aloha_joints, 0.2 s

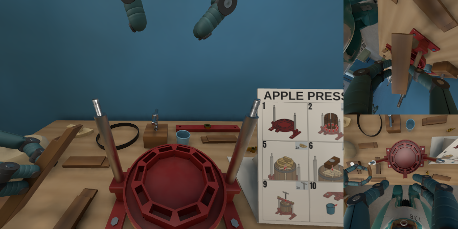R joints 109 44 -69 109 -72 89 1, 354 0 374, 2 8 -100, 0 -100 -8, 50, tips 0 -34 145, 12 33 147, -12 33 147. L joints 34 89 -49 120 -45 44 38, 320 201 192, -1 -80 -60, 86 30 -41, 31, tips 0 24 145, 12 -25 147, -12 -25 147. Torso joints 482. Base. Head 0 28. Camera 199 0 345, 88 0 -47, 0 -100 0
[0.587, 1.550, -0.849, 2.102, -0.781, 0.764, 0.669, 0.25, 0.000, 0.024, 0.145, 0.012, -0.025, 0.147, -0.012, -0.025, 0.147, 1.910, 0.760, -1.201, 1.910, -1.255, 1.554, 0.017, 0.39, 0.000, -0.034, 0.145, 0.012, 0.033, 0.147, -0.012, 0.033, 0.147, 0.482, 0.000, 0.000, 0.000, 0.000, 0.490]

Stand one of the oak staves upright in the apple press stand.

[0.398, 1.463, -0.653, 2.099, -0.515, 0.792, 0.215, 0.13, 0.000, -0.007, 0.131, 0.012, 0.002, 0.137, -0.012, 0.002, 0.137, 1.948, 0.593, -1.195, 1.800, -1.229, 1.533, 0.080, 0.40, 0.000, -0.034, 0.146, 0.012, 0.033, 0.147, -0.012, 0.033, 0.147, 0.482, 0.000, 0.000, 0.000, 0.000, 0.490]
